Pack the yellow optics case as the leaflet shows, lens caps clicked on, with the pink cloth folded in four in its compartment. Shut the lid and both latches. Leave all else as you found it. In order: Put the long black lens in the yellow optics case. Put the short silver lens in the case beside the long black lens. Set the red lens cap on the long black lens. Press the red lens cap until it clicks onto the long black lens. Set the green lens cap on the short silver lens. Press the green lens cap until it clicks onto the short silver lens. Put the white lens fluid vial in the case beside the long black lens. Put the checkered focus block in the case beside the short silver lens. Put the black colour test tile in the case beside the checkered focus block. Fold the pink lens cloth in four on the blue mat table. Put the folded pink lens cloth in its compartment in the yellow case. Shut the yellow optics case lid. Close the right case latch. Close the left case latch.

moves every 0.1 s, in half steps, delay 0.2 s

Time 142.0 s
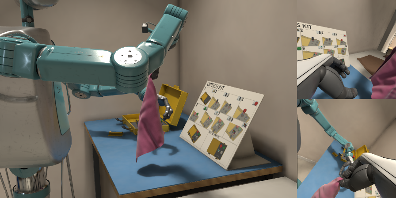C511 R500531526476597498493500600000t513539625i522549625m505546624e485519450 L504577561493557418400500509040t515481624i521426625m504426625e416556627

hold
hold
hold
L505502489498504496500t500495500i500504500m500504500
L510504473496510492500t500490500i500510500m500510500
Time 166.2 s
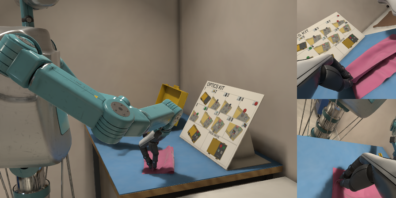C511 R497612520514599499422512561000t513540624i522549625m505546624e472552451 L499612572520597484402521503000t514459625i522452625m506453626e408561625

R500502500t502490500i499514501m499514501 Lt501511500i500484502m499486501
Rt502486501i499517501m499516501 L500500500t501515500i499481501m500481501
Rt502484501i499518499m500515501 Lt501517500i498483499m500483500
Rt500492501i500509499m500508501 Lt500508500i499493499m499492499
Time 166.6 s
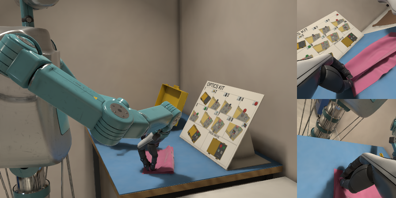C511 R496614520513599499422511561004t515537623i521557626m504556625e471553451 L498614572520597484402520503003t515462624i522444626m505444625e407562625

Rt500498500i500505499 Li500499500m500498500
Ri500500499
R498492499i500498500 L499492502t500501501
R497482498m500499500 L496482502
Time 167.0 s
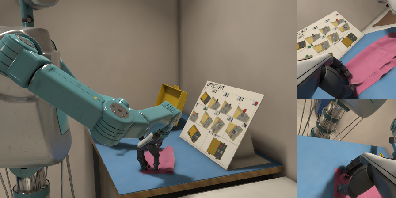C511 R496614520513599499422511561026t515526625i521569625m504567626e471553451 L498614572520597484402520503025t515473624i521433625m504433625e407562625

R496470495 L496470502
R494464494 L495466504t500499500
R493468496 L495468504
R495474497 L495472504
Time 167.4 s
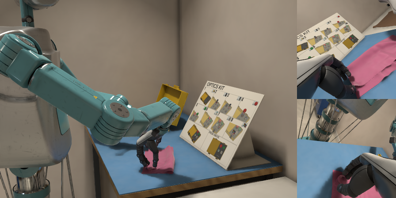C511 R495609519514599499422511561024t515527625i521567625m504566626e471552450 L497609572520597484402521503025t515474625i521434626m505433625e407560627

R498484496 L499482502
hold
L500500500
hold
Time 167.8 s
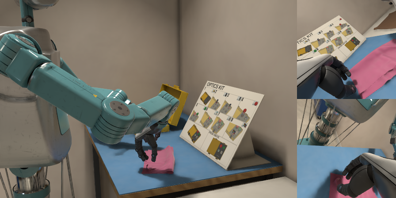C511 R494604518514599499422511561024t515527625i521567625m504566626e472551447 L496604573520597484402520503025t515473624i521434626m505433625e407558629

Rt500499500i500502501m500502500 Lt500501500i500499500m500499500
R499498504500502500500t500493500i500507501m500508500 L504500498502506501500t500507500i500493500m500493500
R498498506502506501500t500487500i500512500m500513500 L509500494503512502500t500512500i500488500m500488500
R499500509501512503500t500487500i500512500m500513500 L518498490506520502500t500513500i500487500m500487500
R499500512501518506500 L523498487509528504500
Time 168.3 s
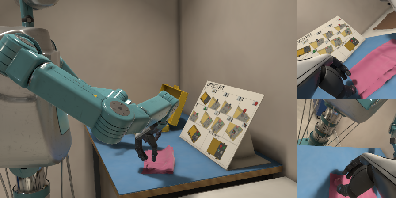C511 R494604519513599499423511562032t515524625i521571626m504571626e472551447 L497604573519597484402520506032t515476625i521430626m505430625e407558629

R497500515501522506500i500504500 L527498484510532507500
R495500518503524507500 L528498483508534506500
R495498518503524507500 L528496483508534506500
R497498519504524505500 L528496483510534507500
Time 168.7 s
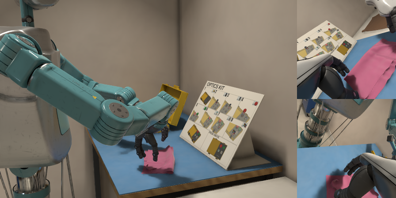C511 R493604522510600498432508573053t515513625i521581626m504581626e471552448 L502604570512598488405515528053t515487625i521419626m504419625e415554629

R498500518503524507500 L528498483511534505500e555468489
R498500518503524507500 L528498483511534505500
R497498519503524507500 L527498484510534507500
R497498519501524506500 L525498480510534507500
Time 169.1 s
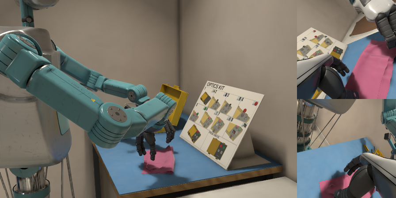C511 R492604526504600499446503584054t515513625i521581626m504581626e470554448 L508604566506600493415509552053t515487625i521419626m504419625e427548627

R498500521503524502500 L522498478508534506500
R497502522504524498500 L519500474505536503500
R497502522504524493500 L514500471503536499500
R496502524503524492500 L512502467501536498500
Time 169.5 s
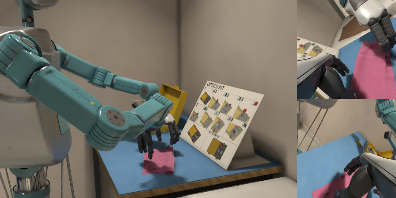C511 R492604530501600500462500592054t515513625i521581626m504581626e469556448 L513603562500600499430501572053t515487625i521419626m504419625e437543622

R498502525504524491500e492506497 L512502464500536500500
R500502526504524491500 L510504463500536500500
R500504526504522491500 L509504465498536499500
R497504527504522491500 L507506464498536499500
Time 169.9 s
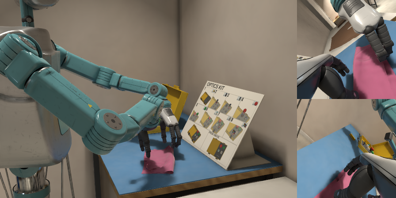C511 R492604536508600502479500598054t515513625i521581626m504581626e467558447 L515604555500600499452501588053t515487625i521419626m504419625e444543613

R498502525504522491500 L507504464501536498500
R499502523503520492500 L507504464501536498500
R500502519503516495500 L507502471498528499500
R499502512503510495500 L504502479500520500500
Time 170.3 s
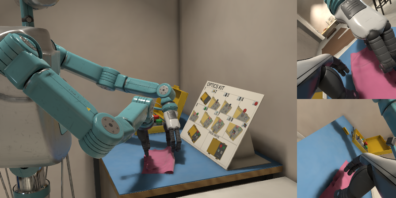C511 R491605541514599503496498600054t515513625i521581626m504581626e464561449 L517605547500600499478501597053t515487625i521419626m504419625e450543602

L502502489500510500500
hold
hold
R502514501498502503500 L499514502
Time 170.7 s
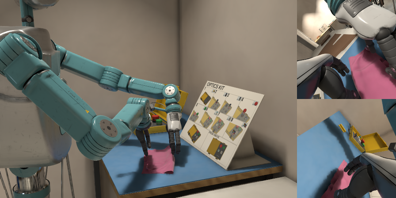C511 R491605543517598503502496600054t515513625i521581626m504581626e462563450 L518605543500600498490502599053t515487625i521419626m504419625e454542593

R502528501497502508500 L497530501500498500500
R502538501497500512500 L497540501500494500500
R503542499498500513500 L497542501
R502534501 L497534501
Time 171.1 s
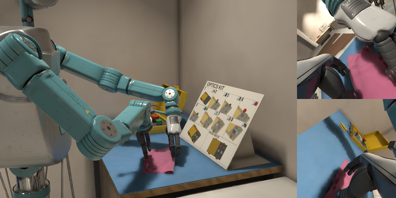C511 R492609543513599502503498600054t515513625i521581626m504581626e462563451 L517609544500600498489502599053t515487625i521419626m504419625e454543592

R500524500 L498524499500498500500
R498512499 L500512500
R499512497
hold
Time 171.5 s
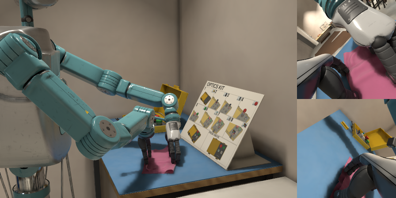C511 R492614544509600501503498600055t515512624i521581626m504581626e461564453 L517615543500600498487502599054t515488624i521419626m504419625e453546589

hold
hold
R502510497t501504500i500497500m500497500 L501510503t500496500i500503500m500503500
Rt501506500i500495500m500494500 Lt500494500i500505500m500505500
hold
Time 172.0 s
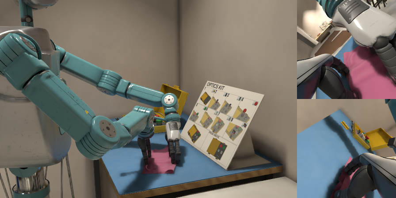C511 R491614544509600501503499600055t514512624i521581626m504581626e461564454 L517615543500600499487501599054t515488624i521419626m504419625e453546589

Rm500494500 Li500506500m500505500
Rt501501500i500495500m500494500 Li500506500m500505500
Ri500494500m500494500 Lt500499500i500506500m500505500
Rm500494500 Li500507500m500505500
